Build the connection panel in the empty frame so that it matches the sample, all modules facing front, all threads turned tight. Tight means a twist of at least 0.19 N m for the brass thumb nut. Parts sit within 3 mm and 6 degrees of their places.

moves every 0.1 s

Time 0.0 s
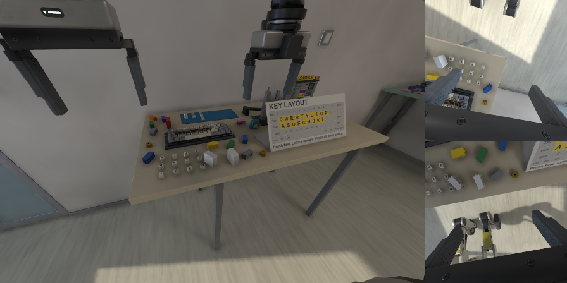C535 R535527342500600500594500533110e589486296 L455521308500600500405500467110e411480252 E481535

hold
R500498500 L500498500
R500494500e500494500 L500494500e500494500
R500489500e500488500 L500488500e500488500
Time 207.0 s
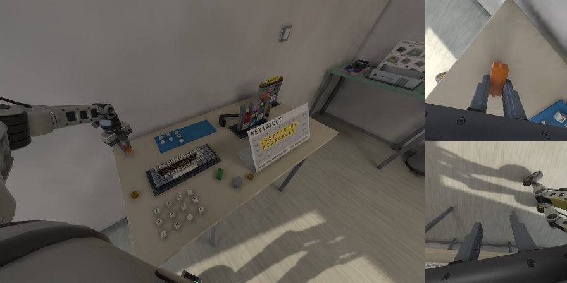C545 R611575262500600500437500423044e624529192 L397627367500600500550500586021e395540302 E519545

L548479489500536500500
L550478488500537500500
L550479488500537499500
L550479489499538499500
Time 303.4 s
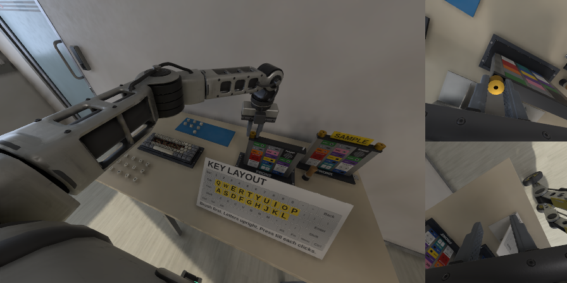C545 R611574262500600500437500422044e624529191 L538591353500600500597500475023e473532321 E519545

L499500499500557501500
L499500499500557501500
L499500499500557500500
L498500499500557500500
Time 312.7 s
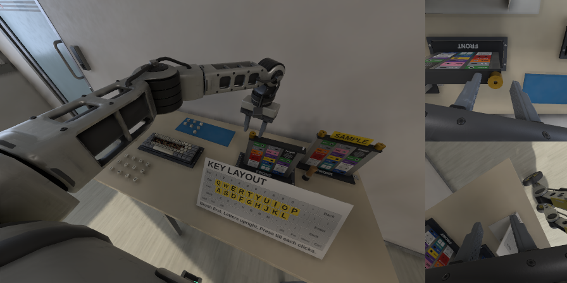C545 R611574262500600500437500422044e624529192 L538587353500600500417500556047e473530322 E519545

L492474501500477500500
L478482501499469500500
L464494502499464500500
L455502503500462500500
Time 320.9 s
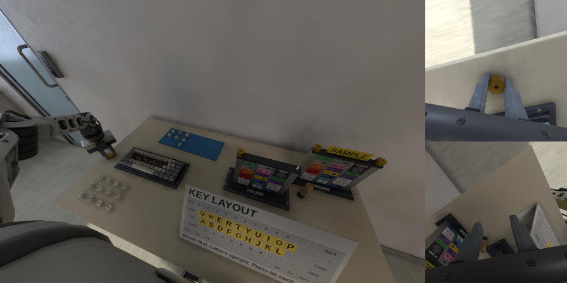C545 R611574262500600500437500422044e624529191 L375635362500600500573500568024e396547301 E519545

L500475500500499500500
L501461500500497499500
L511456497500496499500
L529459492499496500500
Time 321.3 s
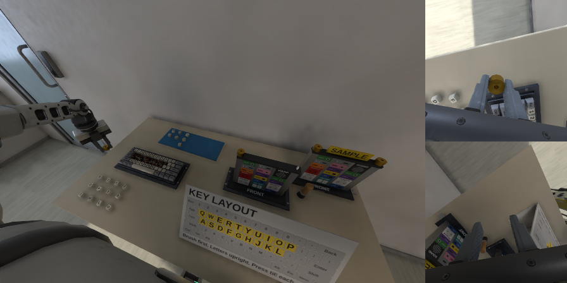C545 R611574262500600500437500422044e624529192 L378619361500600501570499571024e389538296 E519545

L544466489499496500500
L554474487500496500500
L560481485500495499500
L563484484499495499500
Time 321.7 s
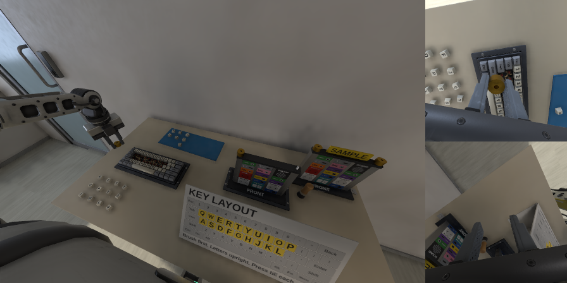C545 R611574262500600500437500422044e624529192 L402608355500600501565499576024e384532289 E519545

L563485485499496499500
L564485485499496499500
L563486484499496500500e507498513
L563486484500496500500e511496518
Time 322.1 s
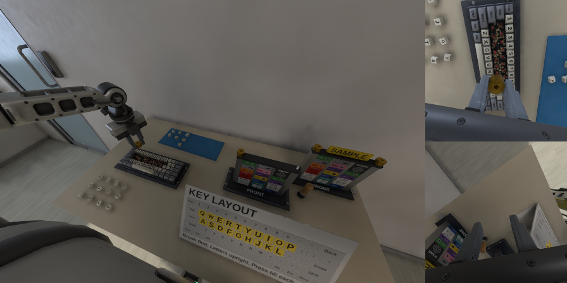C545 R611574262500600500437500422044e624529192 L429602349500600500561500580024e386532291 E519545

L563485485500495499500e515498521
L562485485499495499500
L561486484499495500500
L562486485500496500500
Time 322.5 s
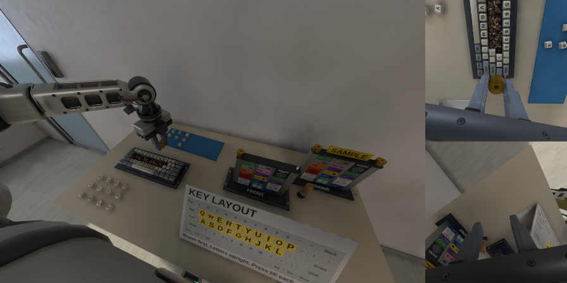C545 R611574262500600500437500422044e624529192 L456595342500600500555500584024e394531302 E519545

L562485485500496500500
L562485485500495499500e538495531
L562485485500495499500
L562485484500496500500
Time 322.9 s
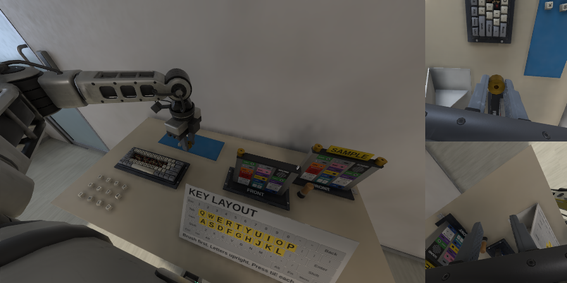C545 R611574262500600500437500422044e624529192 L482589336500600500549500587024e410530315 E519545

L562485484499496500500
L562485485500495499500
L562485485500495499500
L562485485500496499500
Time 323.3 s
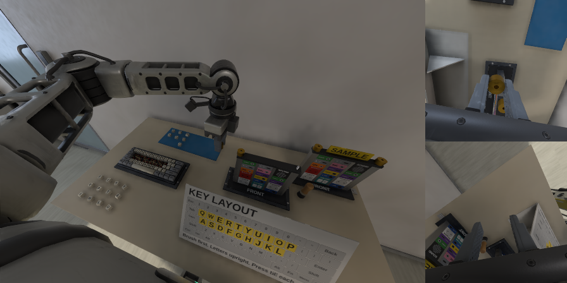C545 R611574262500600500437500423044e624529192 L509582329500600500543500590024e434528324 E519545

L562485485500496500500
L562485485500496500500
L562484485500496499500
L562485484500496499500
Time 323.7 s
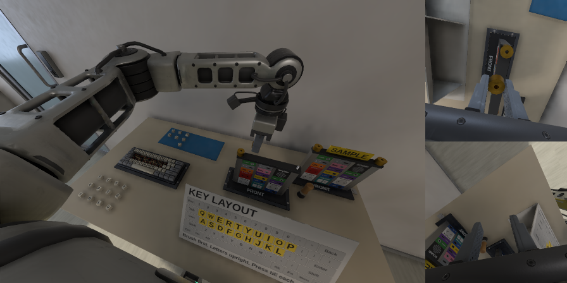C545 R611574262500600500437500422044e624529192 L536576323500600500538500593024e460525325 E519545

L562486484501495499500
L563487485501495500500
L558493486500496500500
L546507489500498499500
